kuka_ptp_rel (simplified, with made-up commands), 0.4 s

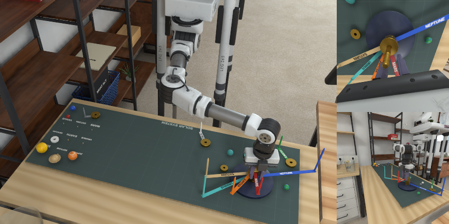R joints -1 91 -93 78 -88 88 -114, 705 385 90, 0 0 -100, -22 98 0, 24. Torso joints 641. Base. Camera 1542 305 1086, -72 -21 -66, -29 96 0

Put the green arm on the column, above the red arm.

PTP_REL {A1 0.00, A2 0.74, A3 0.56, A4 0.01, A5 0.60, A6 0.69, A7 0.00}
